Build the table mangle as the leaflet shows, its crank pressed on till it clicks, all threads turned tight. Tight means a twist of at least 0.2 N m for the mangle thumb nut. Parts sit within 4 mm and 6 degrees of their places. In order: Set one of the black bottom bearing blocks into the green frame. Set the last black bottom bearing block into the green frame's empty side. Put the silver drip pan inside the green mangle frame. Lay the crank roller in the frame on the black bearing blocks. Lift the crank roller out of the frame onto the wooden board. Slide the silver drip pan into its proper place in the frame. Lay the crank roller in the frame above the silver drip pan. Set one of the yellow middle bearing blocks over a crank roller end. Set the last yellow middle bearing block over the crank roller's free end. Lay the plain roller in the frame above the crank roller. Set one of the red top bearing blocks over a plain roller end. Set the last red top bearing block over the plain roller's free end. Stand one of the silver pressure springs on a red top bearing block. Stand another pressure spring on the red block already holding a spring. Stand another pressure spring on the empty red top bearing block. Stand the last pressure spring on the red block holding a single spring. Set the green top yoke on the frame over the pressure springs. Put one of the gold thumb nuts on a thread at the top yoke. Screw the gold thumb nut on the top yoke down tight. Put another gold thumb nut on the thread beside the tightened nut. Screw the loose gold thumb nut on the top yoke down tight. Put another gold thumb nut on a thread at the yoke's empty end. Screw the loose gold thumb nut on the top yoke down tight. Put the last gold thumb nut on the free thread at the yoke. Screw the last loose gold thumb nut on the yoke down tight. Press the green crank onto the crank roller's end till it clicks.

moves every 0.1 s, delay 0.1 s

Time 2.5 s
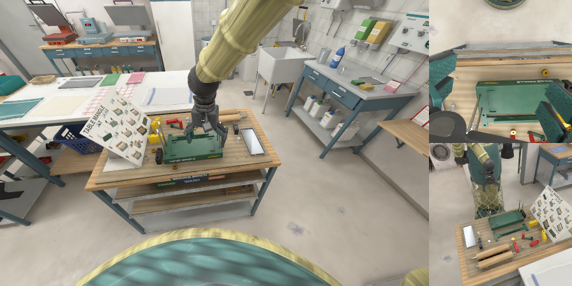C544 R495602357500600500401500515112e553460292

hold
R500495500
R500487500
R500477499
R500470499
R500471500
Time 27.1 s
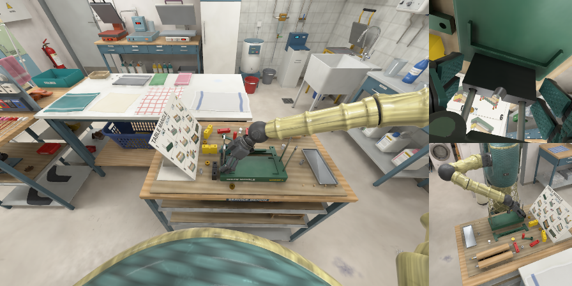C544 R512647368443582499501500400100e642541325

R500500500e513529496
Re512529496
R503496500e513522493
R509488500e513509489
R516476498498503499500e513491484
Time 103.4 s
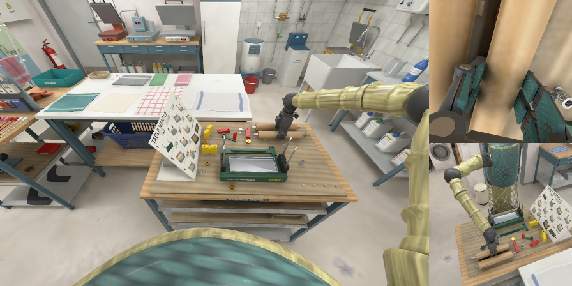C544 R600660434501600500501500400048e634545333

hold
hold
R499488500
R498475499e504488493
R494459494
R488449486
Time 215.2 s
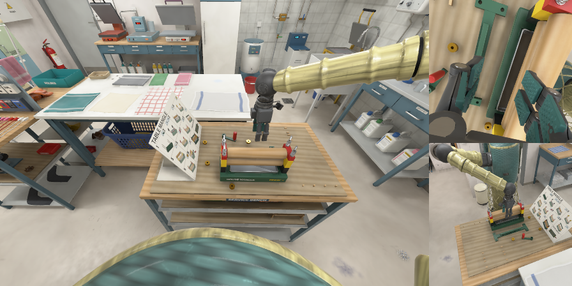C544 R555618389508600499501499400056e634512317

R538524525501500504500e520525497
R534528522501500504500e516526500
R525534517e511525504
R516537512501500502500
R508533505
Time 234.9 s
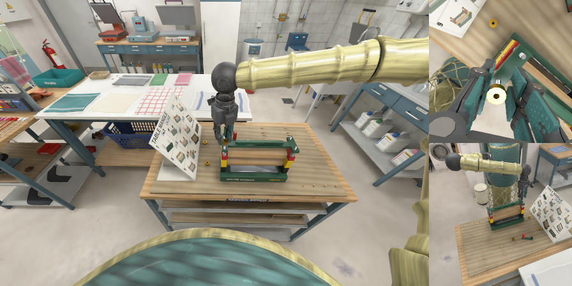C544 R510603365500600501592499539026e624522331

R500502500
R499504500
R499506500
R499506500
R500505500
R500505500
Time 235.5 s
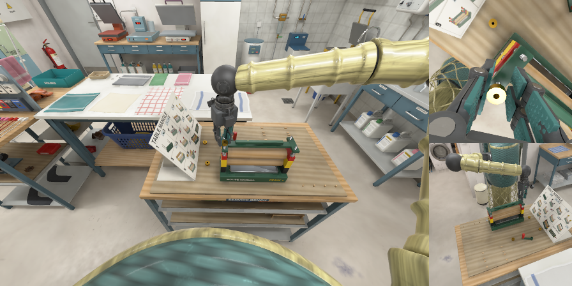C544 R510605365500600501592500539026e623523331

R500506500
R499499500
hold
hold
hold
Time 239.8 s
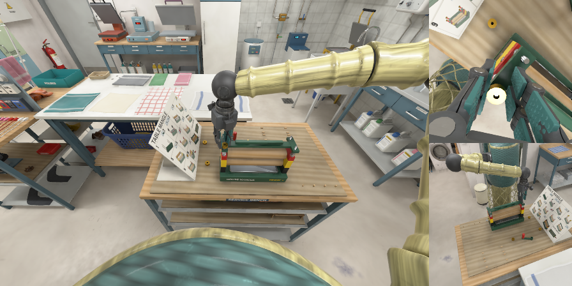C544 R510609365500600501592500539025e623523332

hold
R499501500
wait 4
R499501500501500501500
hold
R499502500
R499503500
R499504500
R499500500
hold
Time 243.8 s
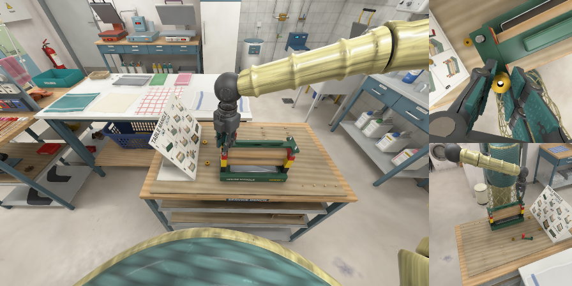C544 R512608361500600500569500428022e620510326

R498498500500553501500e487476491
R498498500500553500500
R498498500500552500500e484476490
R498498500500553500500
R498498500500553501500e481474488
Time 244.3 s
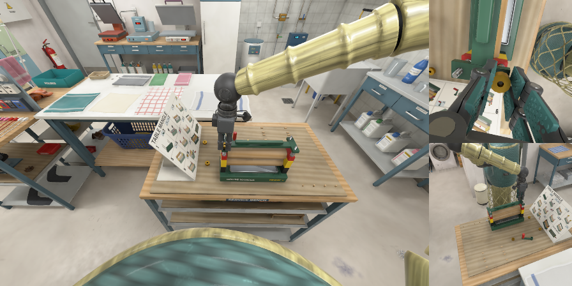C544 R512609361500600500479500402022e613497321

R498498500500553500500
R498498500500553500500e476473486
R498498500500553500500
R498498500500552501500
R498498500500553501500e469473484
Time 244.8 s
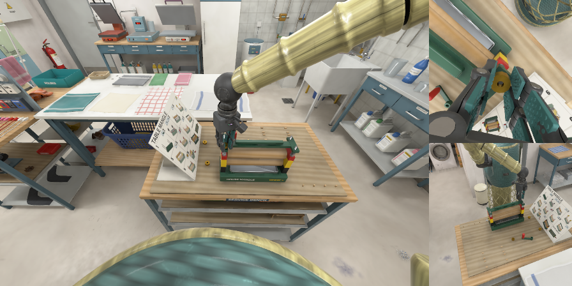C544 R512609361500600500407500464022e600483313

R498498500500553500500
R498498500500553500500e464475482
R498498500500553500500
R498498500500553500500
R498498500500552500500e458481482
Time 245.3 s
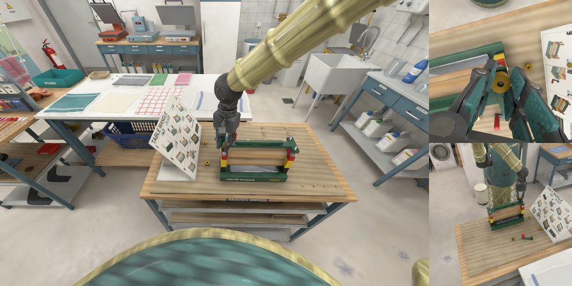C544 R512609361500600500419500559022e581470304

R498498500500552500500
R498497500500553501500
R498497500500549500500e459488483
R498497500500531500500
hold
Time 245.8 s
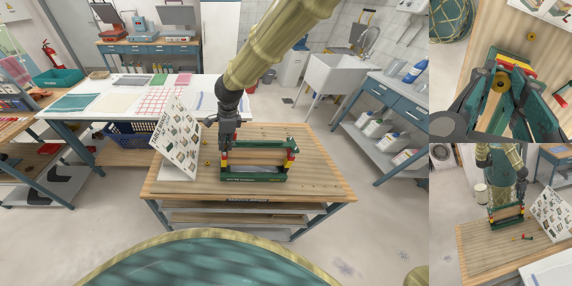C544 R512609361500600500498500600022e559462294

hold
hold
R500500500500500500500
hold
hold
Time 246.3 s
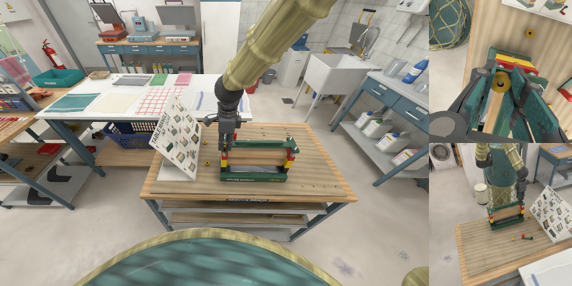C544 R512609361500600500503500600022e556461293

hold
R498499500500476500512
R498498500500453500500e541510515
R500498500500445500500
R501500500500444500500e549517519
R499500500500444500500
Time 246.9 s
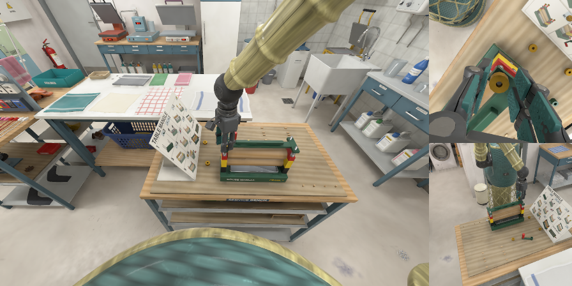C544 R512608361500600500451500587034e569464298

R499500500500445500500e546523520
R500500500500445500500
R501500500501445500500e542527519
R500500500501445500500
R500500500500445500500e535529517
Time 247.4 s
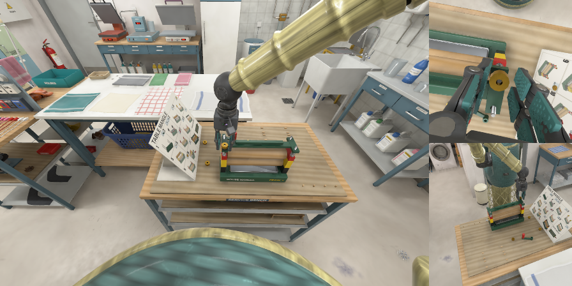C544 R512608361500600500400500502034e593477309

R500500500500445500500
R500500500500445500500e529530516
R500500500500445500500
R500501500500445500500e524530514
R499501500500445500500
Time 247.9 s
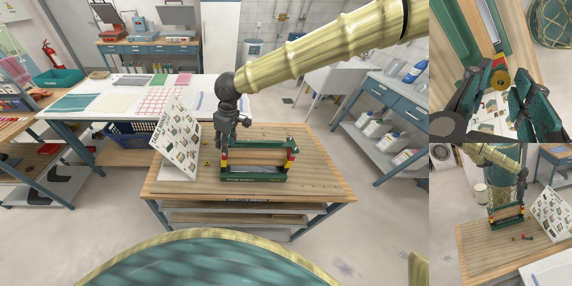C544 R512608361500600500447500415034e609492318

R499500500500445500500e519528512
R500500500501445500500
R500501500501445500500e515525509
R500500499500445500500e514526509
R500500500500445500500
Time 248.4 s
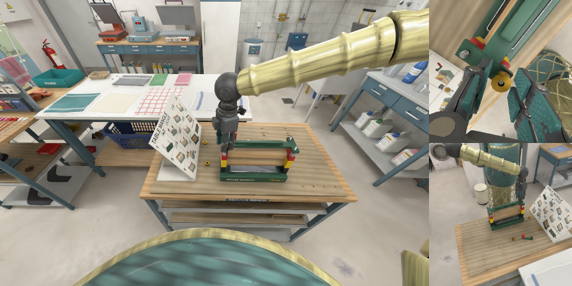C544 R512608361499600500546501411034e619506324

R500500500500445500500e510523508
R499500500500447500500e510523508
R500500500501448500500e508521507
R500500500501449500500
R499500499500465500500e504512504
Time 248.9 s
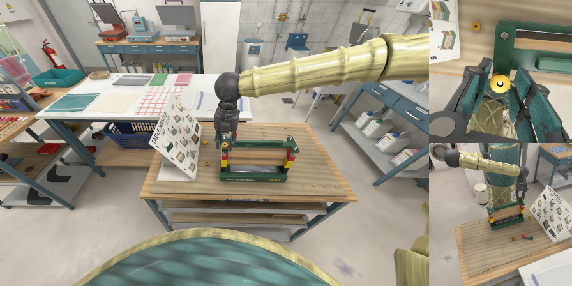C544 R512608361499600500600501491034e624519328

R499500499500485500500
hold
R500500500
R500500500500502500481
R500500500500518500500e497495499
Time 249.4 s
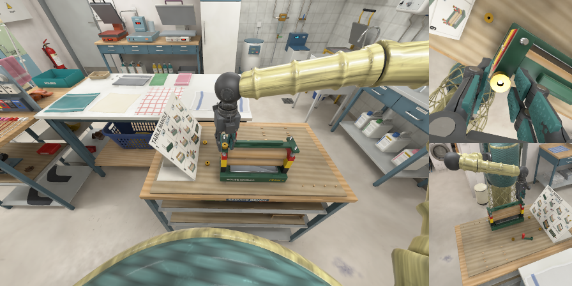C544 R512608361499600500597501523034e626522329

R500500500500539500500
R500500500500550500500e492482495
R500500500499553500500
R500500500499553500500e490480493
R499500500500553500504e489479493
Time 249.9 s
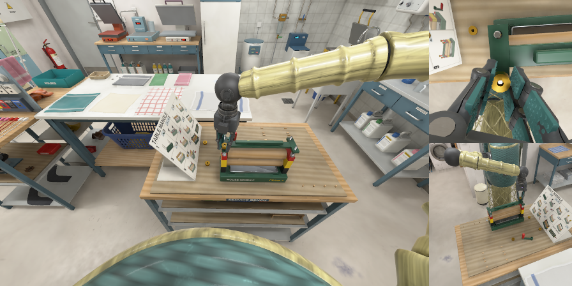C544 R512609361499600500590501457022e623515327

R499500501500553500500
R499500501500553500500e486476492
R499500501500553499500
R499500501499553500500e484476491
R499500501500553500500e484476490
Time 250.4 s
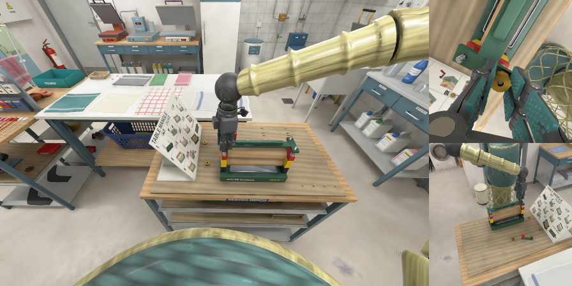C544 R512609361499600500514500401022e616502323

R499500501500553500500
R499500501500554500500e478473488
R499500501500553500500
R499500501499553500500e474473487
R499500501499553500500e471473487
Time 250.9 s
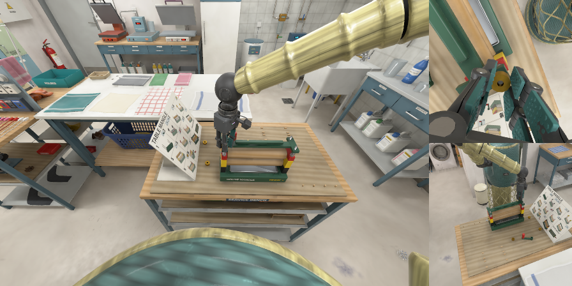C544 R512609361499600500425500434022e606489316

R499500501500553500500e469473485
R499500501500553500500
R499500501500553500500e463474483
R499500501500553499500
R499500501500553500500e458477482
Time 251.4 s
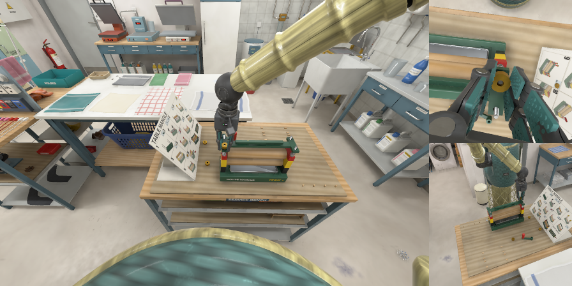C544 R512609361499600500404499526022e590474308

R499500501500553500500
R499500501499552500500e455481483
R499500500499553499500e455484483
R499500500500553499500
R499500500500553499500e453489482
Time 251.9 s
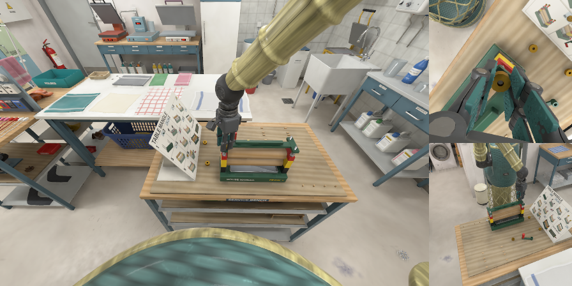C544 R512609361499600500469500595022e567464298

R498500500499553499500
R499500500499551500500
R499500500500535500500
hold
R499499500500502500500
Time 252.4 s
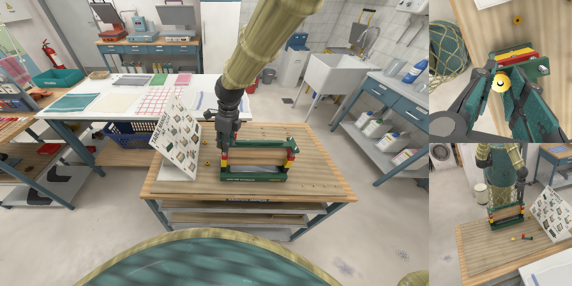C544 R513609361499600500554500584022e546460289

hold
R498499500500498500512
R498499500500482500500e517501507
R500500500500461500500
R502501500500449500500e545507517
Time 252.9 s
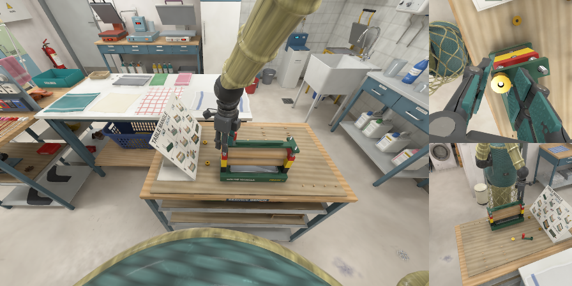C544 R512608361500600500547500588034e548460290

R501501500500447500500
R500500500501447500500e546512518
R499499500501447500500
R500500500500447500500e545517519
R501501500500447500500e545520520
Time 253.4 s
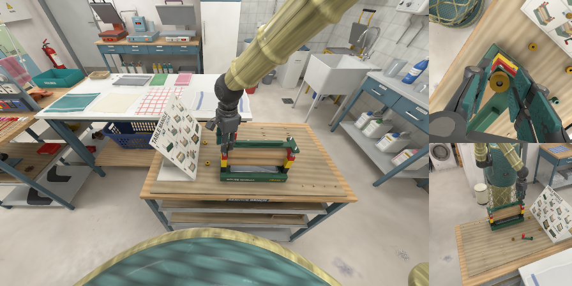C544 R512609361500600500453500589034e571465299

R500501500500448500500e544523519
R499500500500448500500
R499500500501447500500e538526517
R500500500501447500500
R500500500500447500500e534528517
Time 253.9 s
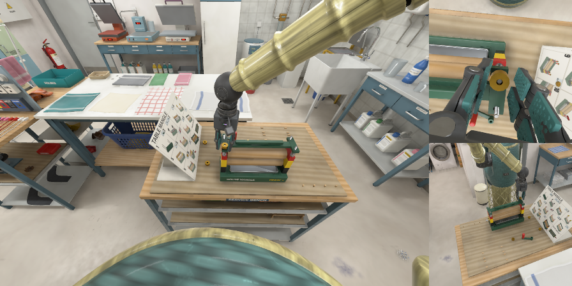C544 R512608361500600500400500510034e593477309

R500500500500447500500
R500501500500447500500e528529515
R499500499500447500500e526529515
R499500500500447500500
R500500500501447500500e520526512
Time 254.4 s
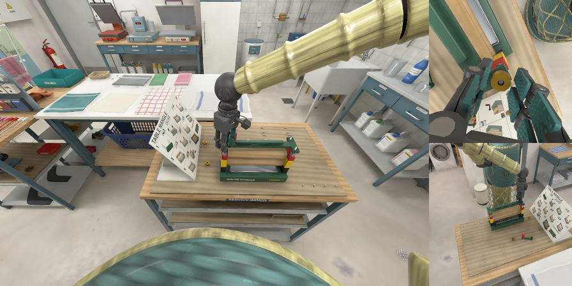C544 R512609361500600500438500422034e609492318

R499500500501447500500
R500500499500447500500e517526510
R500500500500447500500e515527510
R500501500500447500500e514525509
R500500500501448500500e512523508
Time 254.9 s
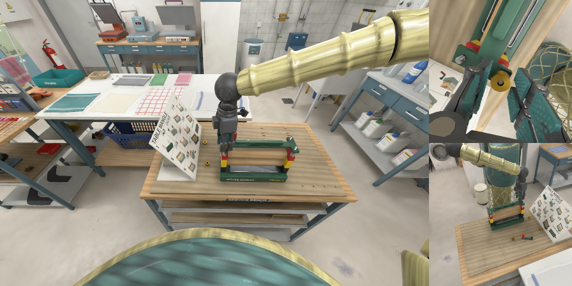C544 R512609361499600500531500405034e618506324

R499500499501447500500
R499500499500447500500e509522508
R500500500500447499500
R500501501500447500500e508521507
R499500500500448500500e507521507
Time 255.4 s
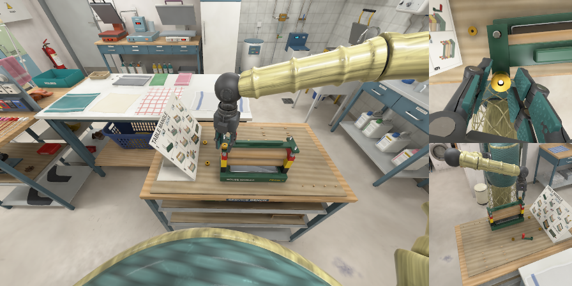C544 R512609361500600500597500474034e624517328

R499500499500465500500
R499500500500486500500
R500500500
hold
R500500500500502500481
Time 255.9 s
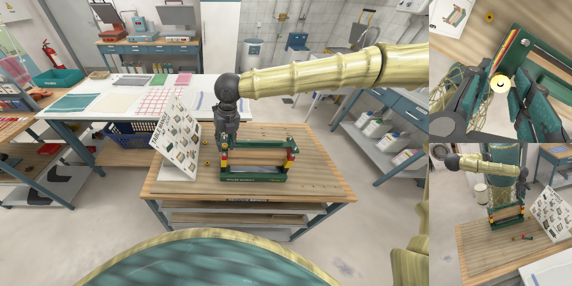C544 R512609361500600500597500525034e626523330

R500500500500518500500e498495498
R500500500500538500500
R500500500500550500500e493482494
R499500500500554500500e492481494
R499500500500554500500
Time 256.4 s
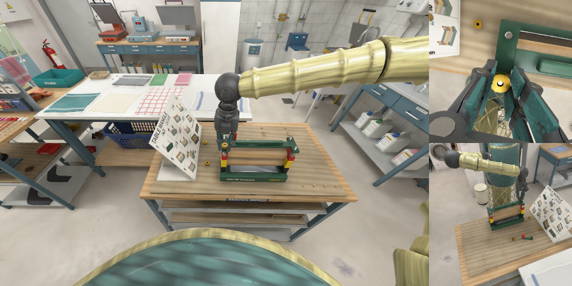C544 R512609361499600500598501478022e624518328

R499500500500553500504e490478493
R499500500500553500500
R499500500500553500500e488478493
R499500500500553500500
R499500500500553500500e485476491
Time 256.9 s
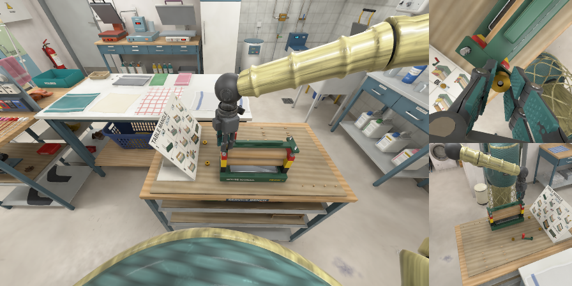C544 R512609361499600500535500406022e618507324

R499499501500554500500
R499499501499553500500e481475490
R499499501499553500500e480475489
R499499501500553500500e478474488
R499499501500553500500
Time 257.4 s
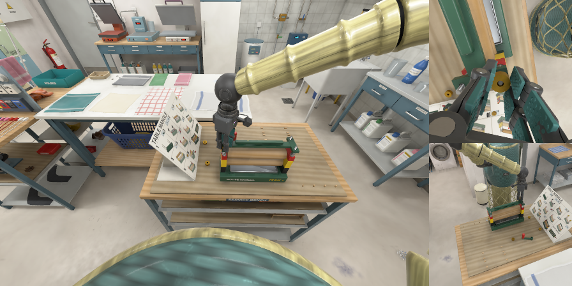C544 R512609361499600500441499419022e610493319

R499499501500553500500e472472486
R499499501500553500500
R499499501500553499500e467473484
R499499501500554499500
R499499501500554500500e461474483
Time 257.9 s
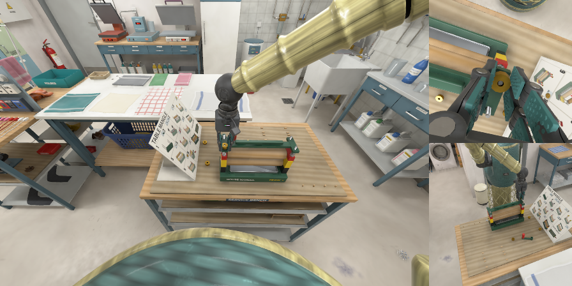C544 R512609361499600500400499505022e595479311

R499499501500553500500
R499499501500553499500e457477482
R499499500499553499500
R499499500499553500500
R499499500500553499500e452484482
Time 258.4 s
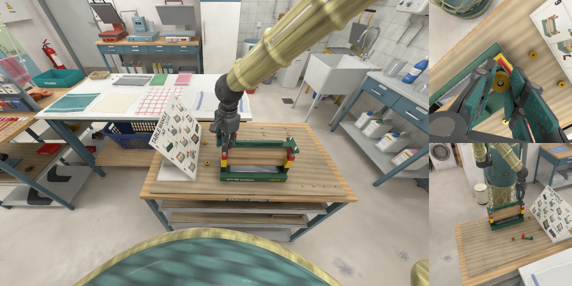C544 R512609361499600500450500587022e574466301

R499499500500553499500
R499499500499553499500
R498499500499551500500e454493483
R498499500500535499500
R499499500500514499500
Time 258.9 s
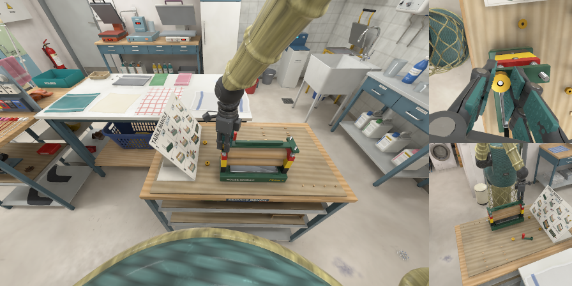C544 R512609361499600500545501589022e550460291

hold
hold
R499499500500477500512e523502508
R499499500500455500500
R500500500500447501500e547508517
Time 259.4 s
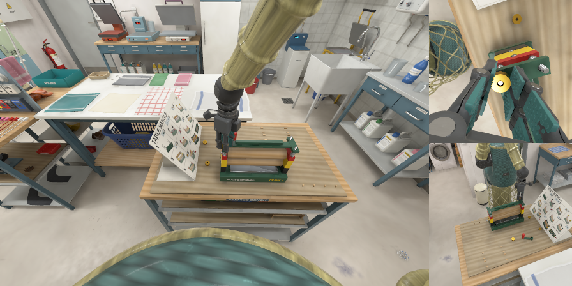C544 R513609361500600500546500589025e550460291

R501501500500447500500e548511518
R499500500501446500500
R499500500501447500500e545516518
R500500500500447500500
R501500500500447500500e544521519
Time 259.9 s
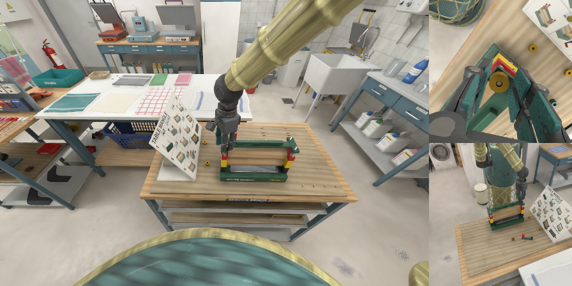C544 R512609361500600500450500587034e574466301

R500500500500447500500
R500500500500448500500e540525518
R500500500500448500500
R500500500500447500500e535528516
R500500500501447500500e532529516
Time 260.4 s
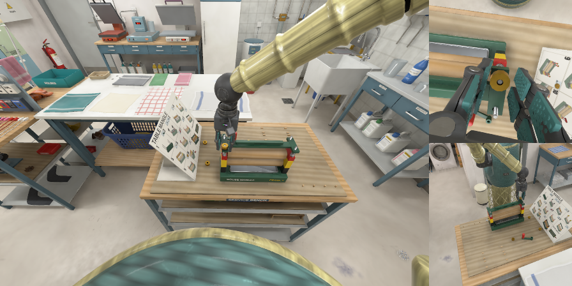C544 R512609361500600500400500506034e595479311

R500501500501448500500
R500500499500447500500e526528514
R499500499500447499500e524529514
R500500500500447500500
R500501500500447500500e519527512
